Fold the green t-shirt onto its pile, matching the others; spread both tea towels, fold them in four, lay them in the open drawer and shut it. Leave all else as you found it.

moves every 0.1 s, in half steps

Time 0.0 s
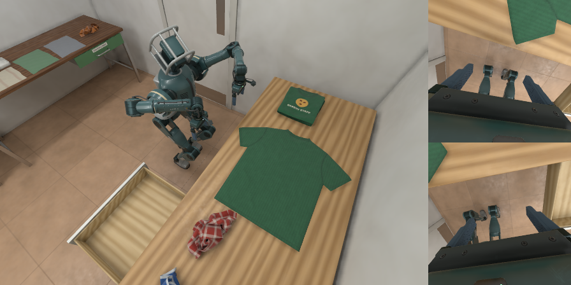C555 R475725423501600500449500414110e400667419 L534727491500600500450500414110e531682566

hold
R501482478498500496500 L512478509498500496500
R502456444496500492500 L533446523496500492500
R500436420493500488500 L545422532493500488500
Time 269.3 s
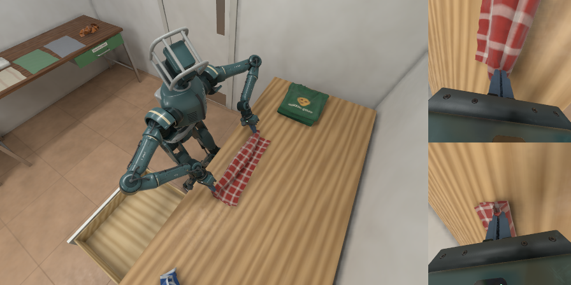C555 R492765348544585472429552548002e406692330 L562766451543585471429552547002e560689533

R481522513494502492500e476526507 L481522513496500492500
R480522511496502492500e472536511 L480522511496500492500e494530504
R478522511498500494500e471532513 L478522511e492534510
R478518511e477522513 L479520515
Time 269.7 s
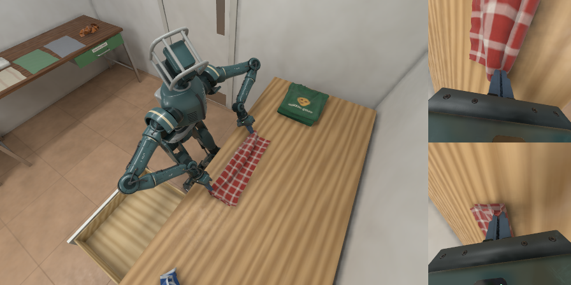C555 R488769350548582469432557546002e401698332 L557771454547582468432557546002e559695535

R477518513e479520513 L479520515
R477518513e477520513 L479520513
R484514509 L486512509
L494504504
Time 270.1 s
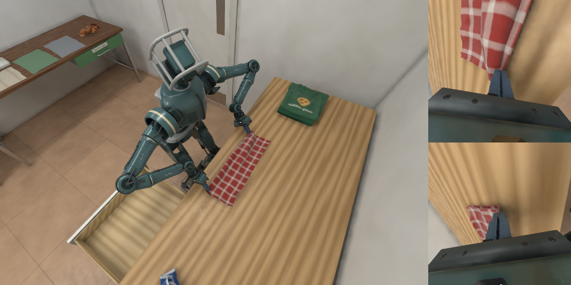C555 R484773353548582469432557546002e397701334 L553774456547582468432557546002e558698535

hold
hold
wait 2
R500500500498502502510 L500500500502500500510
R498498502500502504520 L500500500504500502520
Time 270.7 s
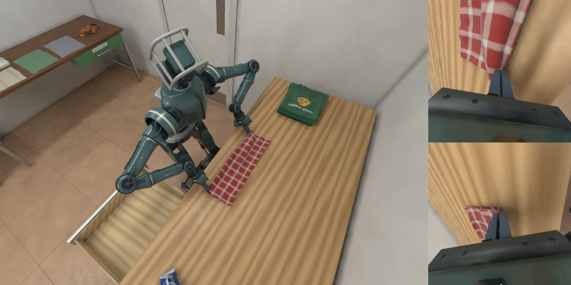C555 R484773353547582468432557546008e397702334 L553774456547582468432557546006e558698535

R496496504502500506500 L498500502504500504500
R494494504506500510509 L494496504504500508512
R484484507511500518500 L486482511511500516500
R478468509515500523504 L481466513517500523503
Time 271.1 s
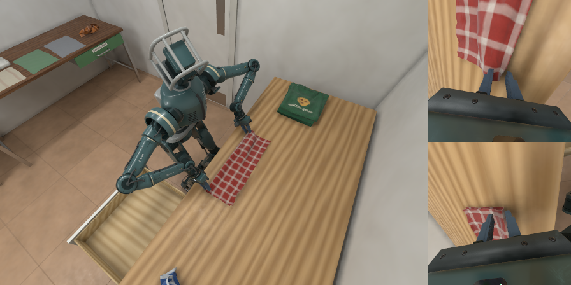C555 R482771353541587472428550548026e397701334 L552773457542586472428550548027e558695536

R488454507517500525500 L486452505517500527500
R502446504517500527503 L498444496517500527503
R512442501519500527500 L506440490517500527500
R512446501517500525500 L503444488517500525500
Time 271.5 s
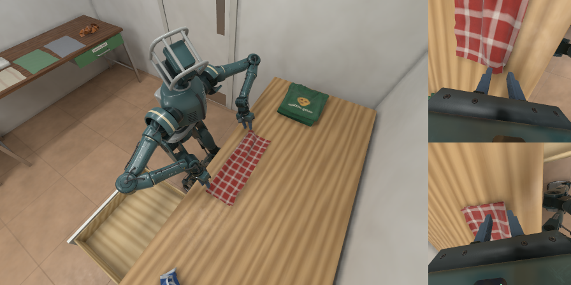C555 R482760354524596483421529554033e401698332 L551762457525596484421530554033e558687535

R508464502511500516500 L500464492511500516500
L498486496
hold
hold
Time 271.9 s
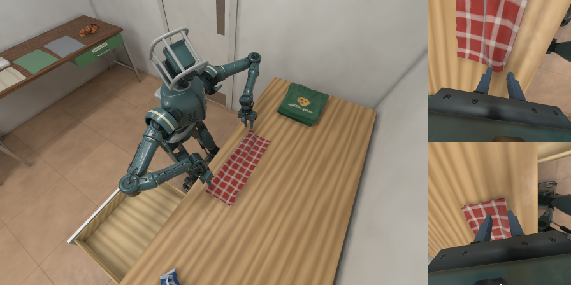C555 R483756355517598488419521555033e405698331 L551757456518598488419522555033e559684533

hold
hold
R508498508498484502500 L503498484502514502500
R517496515496470504503 L509496468504528504503
R521494519496464504500 L510494460504536506500
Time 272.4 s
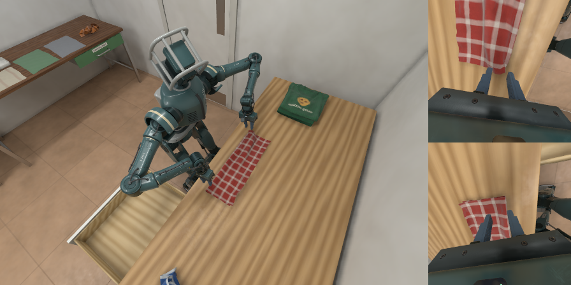C555 R484755356517598488413521546036e407699330 L552757453516598488424520562034e560683531

R521494521496464504500 L510494460504536506500e512486465
R521494521496464504500 L508494460504536504500e512484463
R521496519496466504500 L508494460504536504500
R521496519496466506500 L508496462504538504500
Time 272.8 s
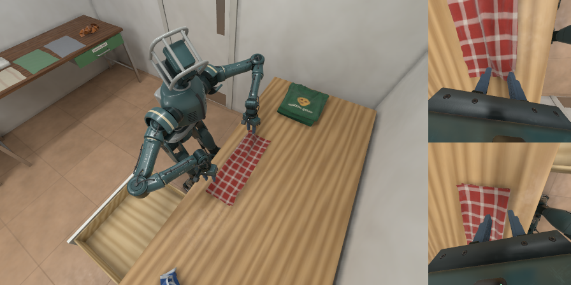C555 R489754360517598490404519521036e414700329 L554756445509599488443515581036e563681523

R521496519494464506503 L510494462504536504503
R521496521494464504500 L510496462504536504500
R519496519496464504500e532500497 L510496462504536504504
R521494519496466504500e534496497 L510494462504536504500
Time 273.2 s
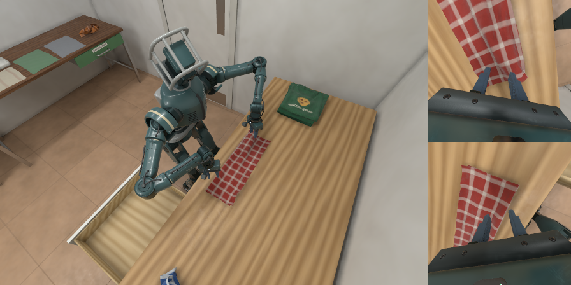C555 R493753365516598490401515495039e422701328 L556755437503599490465510593040e565681514

R521494521496466504500e538496498 L510494462504536504500
R521494521496464504500 L510494460504538504500
R519496519496464504503 L508494462504536504500
R521496519496464504500 L510494462504536504500e502498456
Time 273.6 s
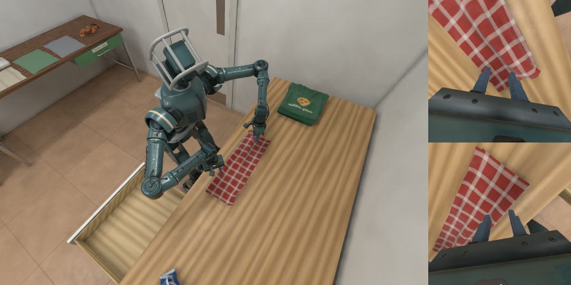C555 R497752369515598491405512470041e429701328 L558753429497600493491506599040e566681505

R521496519494464504500 L510496462504536504503e500496454
R521494519494466504500 L510496464504536504500
R519494521496466504500 L510494464504536504500
R521494519496464504500 L510494462504536504500
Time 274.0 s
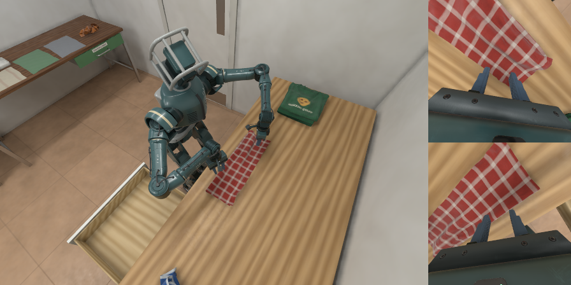C555 R501751373514599492416508447042e437701329 L560753421493600498516503599043e566681496

R521496519496464504503 L510494462504536504500
R521496519496464504500 L510494462504536504500
R519496521496466504500 L510494464504536504503
R521494521494464504500 L510494462504538504500
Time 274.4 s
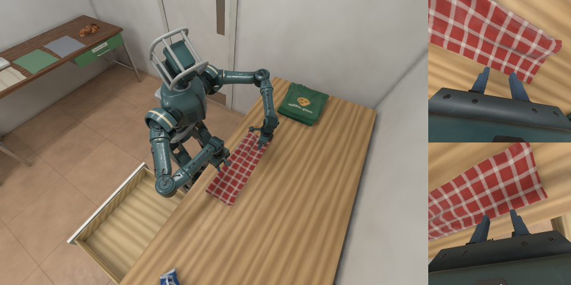C555 R506750377513599492432503427045e444701330 L563751413489599504542501591046e565682485

R519496517494466504500 L510496466504534504500e486498451
R512496509498480504500 L507498478502522502500e491498468
R504498504500492502500
hold
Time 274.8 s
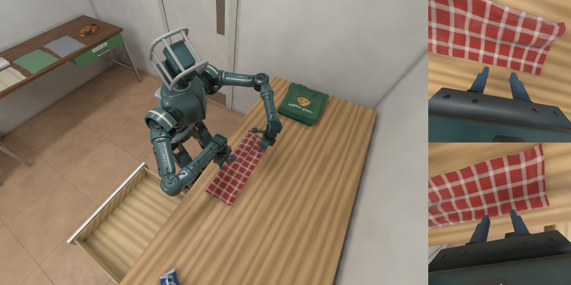C555 R508749380512599492445500417045e448700331 L564751408488599508556500583046e563683478

hold
R507510520 L487510485
R516520539 L473518467
R520524551500502500500 L464524458
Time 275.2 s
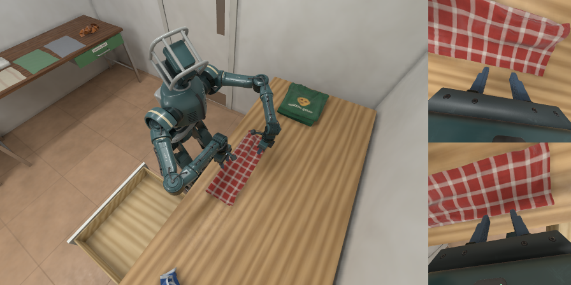C555 R509751382512599492445500417045e452702333 L562752406489599507556500583046e562684475

R520524551 L464524458
R518524549 L464524458
R518524549e545512524 L464524460500498500500e480510457
R520524549 L464524460
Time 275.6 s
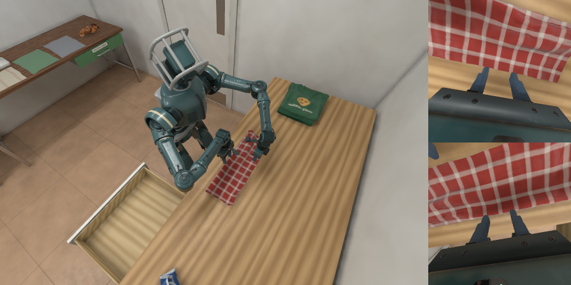C555 R513756394512599492444500417045e462705338 L554758396488599508556500583046e558687466

R520522551 L464524460
R518524549 L464524460
R518526545502500500500 L466526461
R513534527502498500500 L477534477500498500500
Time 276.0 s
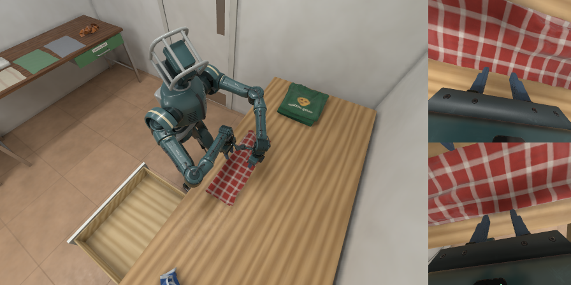C555 R517762404512599492444500417045e471709345 L547763388488599508555500583046e553691457

R506544508500496500500 L490544494500496500500
R504550494500494500500 L496550506500494500500e498518498
R504546494 L498548506e498518500
R502528496 L498528504500498500500
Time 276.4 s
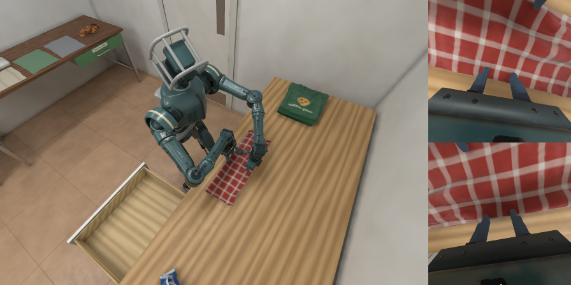C555 R519771404512599492447500415045e471713346 L545772388488599507553500585046e552695456

R500512498500498498500 L498512502500498500500
hold
R500500500
L502500500
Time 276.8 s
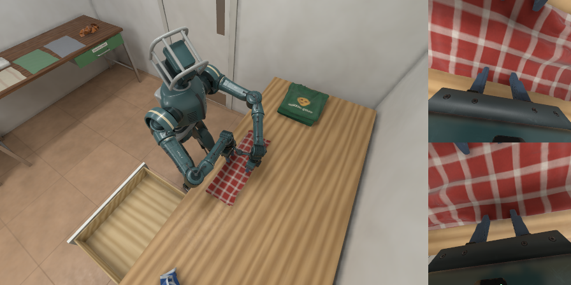C555 R519773404512599492447500415045e470714346 L545774388488599507552500585046e552696456

R502506500 L502506500
R500510500 L500512500
R500514500 L498516500
R502514500 L498514500
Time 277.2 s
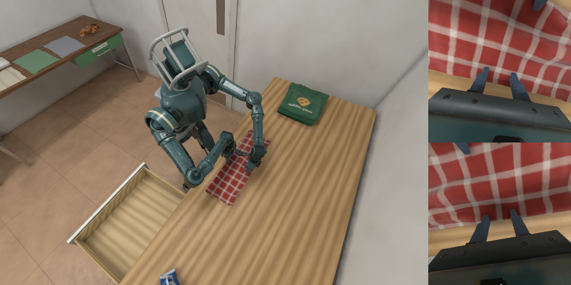C555 R519774404513599493447500415045e470715346 L545776388488599507552500585046e552697456

R502512500 L498512502
R500508500 L500510502
R500504500 L500508500
R500504500 L500508500
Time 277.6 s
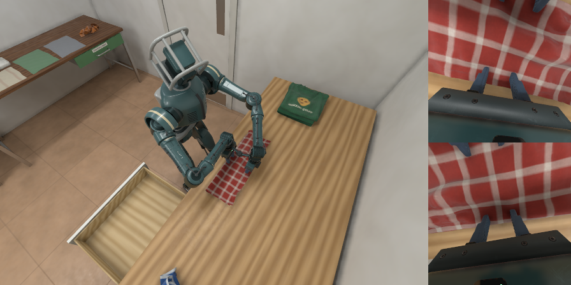C555 R519776404513599492447500415045e470716347 L545778388488599507552500585046e552699456

R500506500 L500510500
R500506498
R502506498 L500508500
R502506498
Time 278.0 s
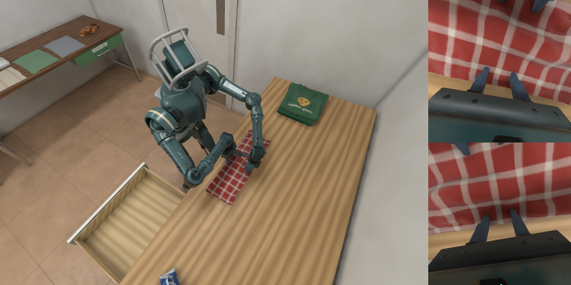C555 R519777404513599492447500415045e470716347 L545778388488599507552500585046e551699456

hold
hold
R502506500500500500494 L500508500500500500492
hold
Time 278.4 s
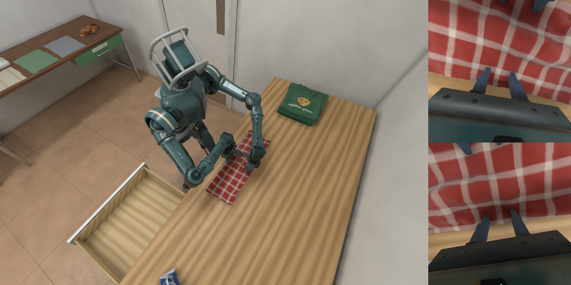C555 R519777404512599492447500415040e470716347 L545778388489599507552500585039e551699456

hold
L500506502
R500506498502500500492 L500506502500500502493
L500508502
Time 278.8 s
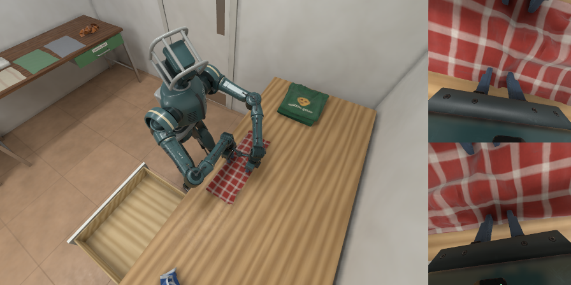C555 R519777404512599492448500415032e470716347 L545778388488599507552500585032e552699456

hold
hold
R500508500500500500494 L500508500500500500493
hold
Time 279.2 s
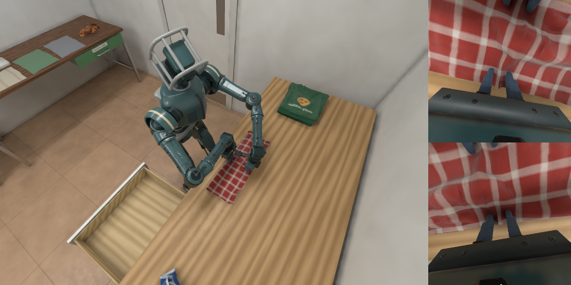C555 R519777404512599492448500415027e470716347 L545778388488599507552500585026e552699456

hold
R500506500
R500506500502502500492 L500508500500500500493
hold
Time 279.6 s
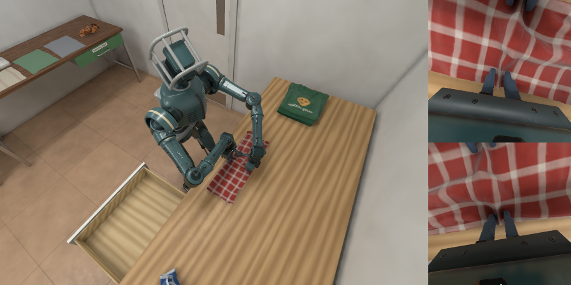C555 R519777404513599493447500415019e470716347 L545778388489599507552500586020e552699456

R500508500
L500506502
R500508500500500502492 L500506502502500502492
L500508502
R500506500 L498508500
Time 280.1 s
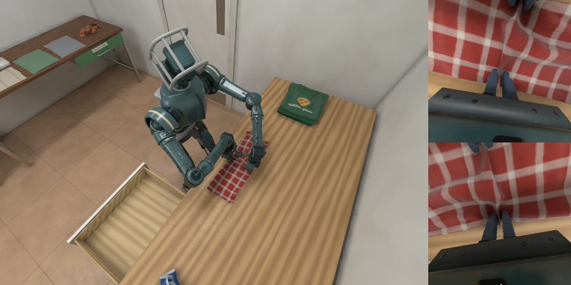C555 R519777404512599493447500415013e470716347 L545778388488599507552500586012e552699456

hold
R500506500500500500495 L498508500500500500496
hold
R500508498 L500508502
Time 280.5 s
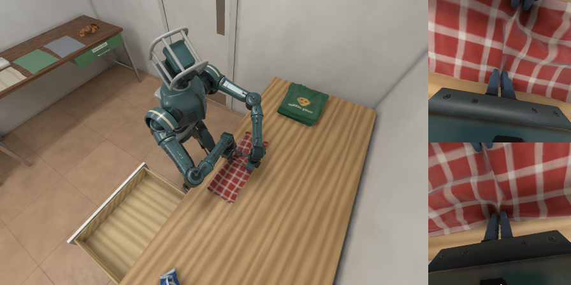C555 R519777404512599492447500415006e470716347 L545778388489599507552500586007e552699456

hold
L500508502500500502495
hold
hold
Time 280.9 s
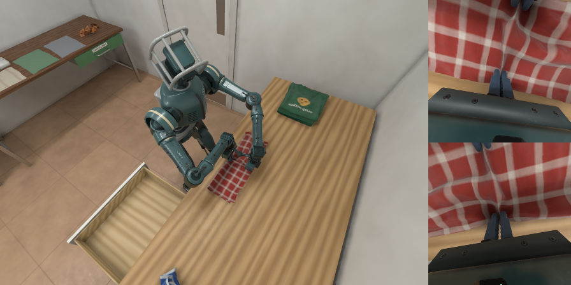C555 R519777404512599493447500415006e470716347 L545778388488599506552501586002e552699456

L500508502502502500500
hold
hold
hold
hold
hold
hold
hold
hold
hold
hold
hold
hold
hold
hold
hold
hold
hold
hold
hold
R500506498
hold
R500508498
hold
hold
hold
L500510502
hold
L500508502
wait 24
R500506498
hold
R500504498 L500506502
R500502498 L500504502
R500492498 L500494502
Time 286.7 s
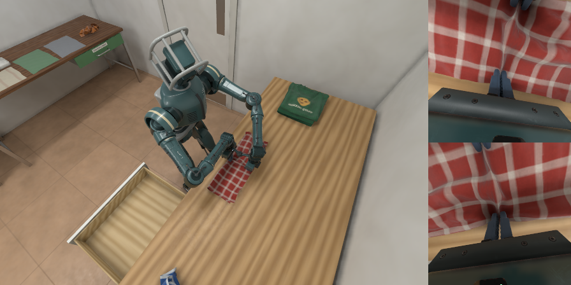C555 R519777404512599493447500415006e470717347 L545778388488599507552500585002e552699456

R500480500500500500495 L498482502
R500472500 L498472500
R500470500 L500470500
R500470498 L500472500
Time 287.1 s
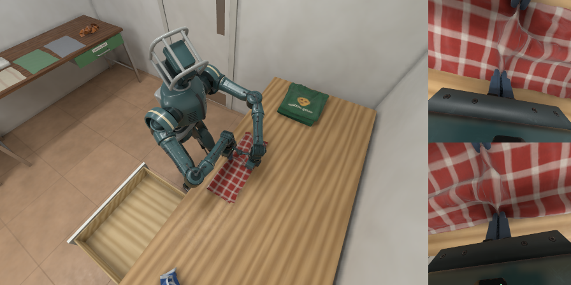C555 R519772404512599493447500415002e470714346 L545773388488599507552500585002e553696457

R500472500 L500472500
R500472500 L498470500
R500474500 L500472500
R500482500 L500484500
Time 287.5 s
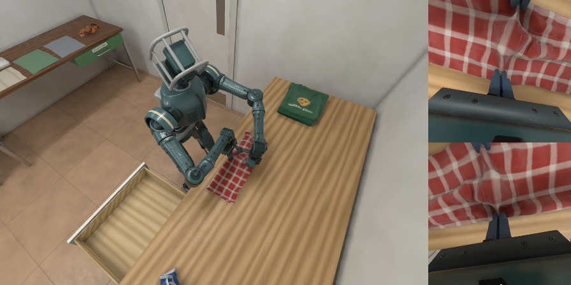C555 R519766404512599493447500415002e471712346 L545767388488599507552500585002e553693457

hold
hold
R500502500
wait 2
R500478500 L500478500
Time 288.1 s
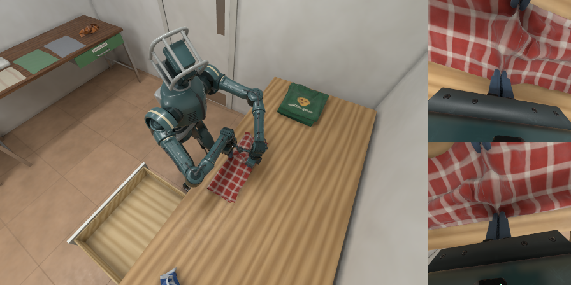C555 R519765404512599493447500415002e471712346 L545766388488599507552500585002e553693457

R500456500 L500456500
R500444500e504484496 L500442500e504464506
R498444500e508468496 L500444500e502464504
R498446498 L500446500e500468502
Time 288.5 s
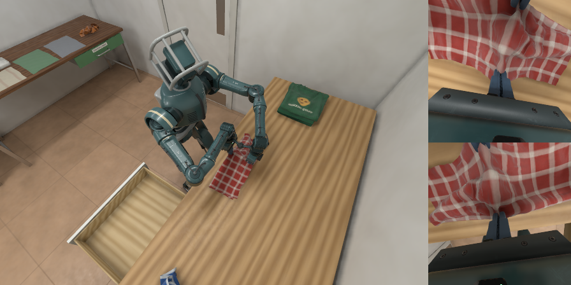C555 R519754404512599493447500415002e472707345 L545755388488599507552500585002e554687458

R500444498498498500500 L500444500e500470504
R500444500 L500444500
R500446502 L500446500
R498468500 L498468500
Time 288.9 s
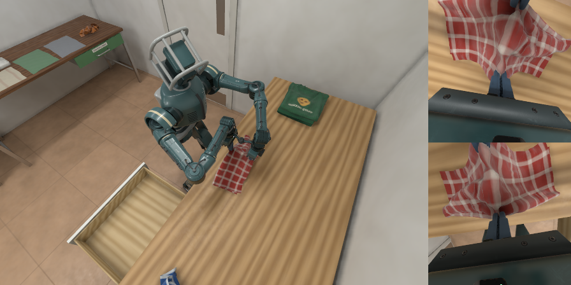C555 R519742404512599492448500415002e474700345 L545744388488599507552500585002e554681459

L500488500
L500500500
hold
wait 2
R502524500 L500524500
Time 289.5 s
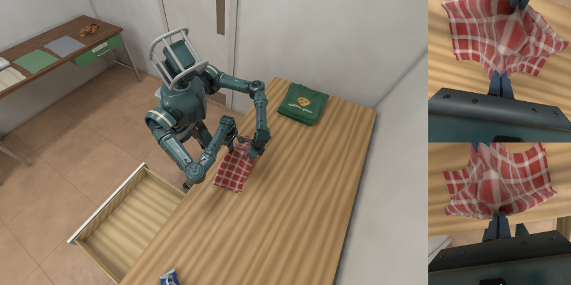C555 R519742404512599492448500415002e474700345 L545743388488599507552500585002e554681459

R502546502 L502546500
R500558500 L502560500
R500556500 L500558498e498522496
R500556500502500500500 L500558500
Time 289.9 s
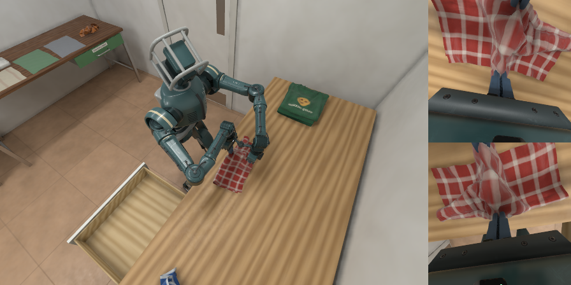C555 R519752404512599492448500415002e473705345 L545754388488599507552500585002e554686458

R500558502 L500556500
R502558500 L502558500
R502552500500500500520 L500554498500500500520
R500532500 L500534500
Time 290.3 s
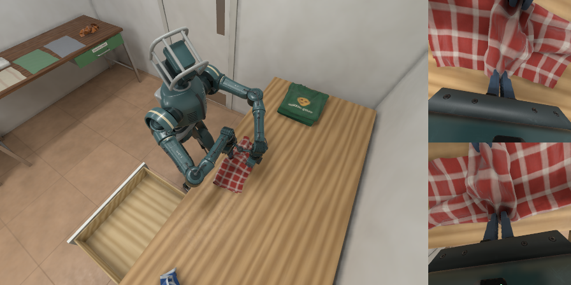C555 R519765404512599493448500415013e471711346 L545766388488599508552500585009e553693457

R500512500 L500512500
hold
hold
hold
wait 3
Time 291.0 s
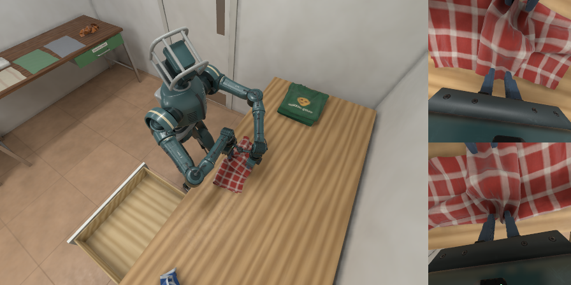C555 R519766404512599493448500415022e471712346 L545767388488599507552500585022e553693457

R498476500500502500503e506480498 L502476500500500500503
R498450500500502500506 L502450500500500500506
R498438502 L502438500
R496442496 L502442502498500500500
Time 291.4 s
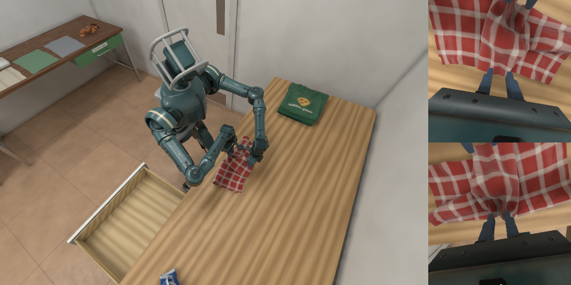C555 R519758404512599493447500415022e472707345 L545759388488599507552500585028e554689458

R491462472500500502500 L515462515498500498500e513472521
R486484447500502504500 L527484531498502496500e519476533
R483498433502502504500 L536496540498502496500
R485498431502502504500 L536498542498502498500
